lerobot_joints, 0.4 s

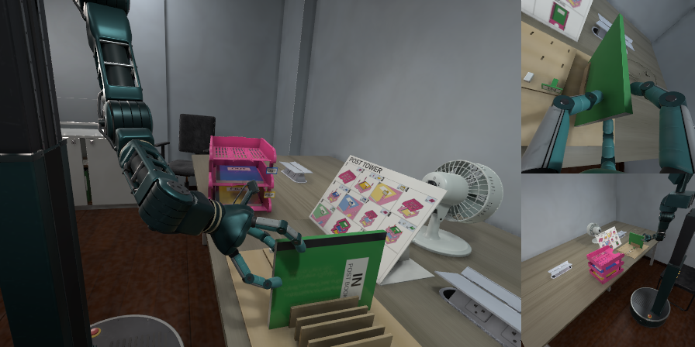R joints 72 28 48 62 -89 -3, 423 -421 919, 82 -31 -48, -28 -95 14, 54, tips 0 -18 153, 38 22 152, -38 22 152. Torso joints 789. Base. Camera 215 -824 1211, 33 90 -27, 94 -32 7
{"j1.pos": 72.1, "j2.pos": 28.1, "j3.pos": 47.6, "j4.pos": 62.1, "j5.pos": -89.3, "j6.pos": -2.6, "grip.pos": 37, "thumb_x.pos": 0.0, "thumb_y.pos": -17.7, "thumb_z.pos": 152.5, "index_x.pos": 38.4, "index_y.pos": 22.2, "index_z.pos": 152.4, "middle_x.pos": -38.3, "middle_y.pos": 22.1, "middle_z.pos": 152.3, "t1.pos": 788.7, "forward.pos": 0.0, "left.pos": 0.0, "turn_left.pos": 0.0}

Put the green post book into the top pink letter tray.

{"j1.pos": 72.1, "j2.pos": 28.1, "j3.pos": 47.6, "j4.pos": 62.0, "j5.pos": -89.3, "j6.pos": -2.5, "grip.pos": 14, "thumb_x.pos": 0.0, "thumb_y.pos": 6.6, "thumb_z.pos": 141.5, "index_x.pos": 26.8, "index_y.pos": 15.3, "index_z.pos": 153.5, "middle_x.pos": -26.7, "middle_y.pos": 15.2, "middle_z.pos": 153.3, "t1.pos": 788.7, "forward.pos": 0.0, "left.pos": 0.0, "turn_left.pos": 0.0}
